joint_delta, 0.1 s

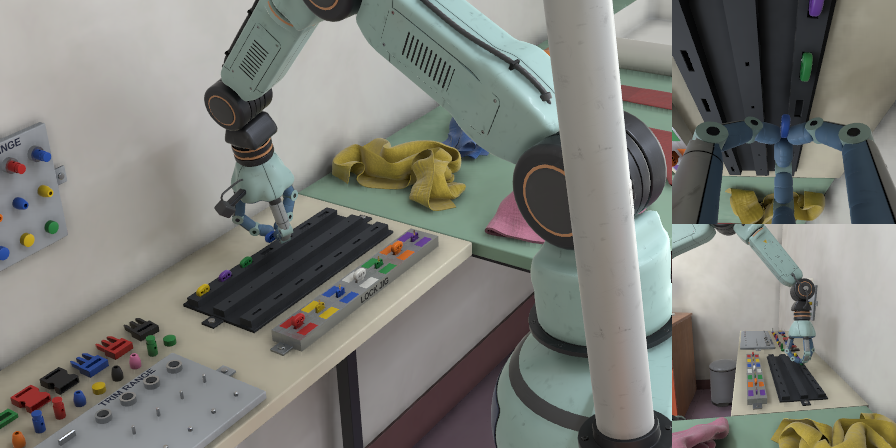R joints 27 49 80 -12 41 27, 494 -323 46, -5 -20 -98, 72 -69 11, 4, tips 0 -12 133, 9 7 134, -7 3 132. Torso joints 277. Base. Camera -176 1067 855, 34 -82 -46, -94 -34 -7

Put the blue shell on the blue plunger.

R497459592485453522497t500502499i498498498m500500500 B500500500
